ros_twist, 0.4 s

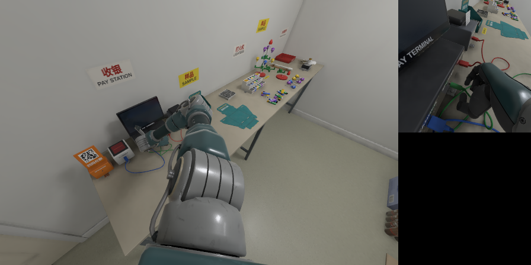R 379 -594 850, 32 -25 -91, -63 -77 -1, 9, tips 17 30 106, 18 64 108, 6 44 74, -10 40 66, -22 39 59. Base. Head -83 48. Camera 61 -85 1545, 8 -67 -74, -99 -12 0

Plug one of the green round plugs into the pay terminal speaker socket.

twist: {linear: {x: 0.000, y: 0.000, z: 0.000}, angular: {x: 0.00, y: 0.00, z: 0.00}}
gripper: {position: 0.002}
thumb: {thumb_x: 0.001, thumb_y: 0.013, thumb_z: 0.003}
index: {index_x: 0.000, index_y: -0.013, index_z: 0.000}
middle: {middle_x: 0.000, middle_y: 0.000, middle_z: 0.000}
ring: {ring_x: 0.000, ring_y: 0.000, ring_z: 0.000}
little: {little_x: 0.000, little_y: 0.000, little_z: 0.000}
cmd_vel: {linear: {x: 0.000, y: 0.000}, angular: {z: 0.000}}
head: {pan: 0.00, tilt: 0.00}
